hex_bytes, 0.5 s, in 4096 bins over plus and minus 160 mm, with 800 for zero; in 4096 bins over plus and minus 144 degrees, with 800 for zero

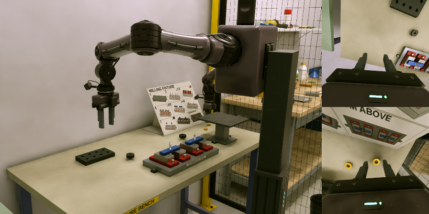R 320 612 2063, 0 100 0, 39 0 92, 44. L -211 392 1250, 0 100 0, 53 0 84, 48. Base. Camera 1500, 0 25 97, 100 -1 0

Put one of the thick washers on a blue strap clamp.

7B781E8DF8028067F99A9800800800800800800909800800800
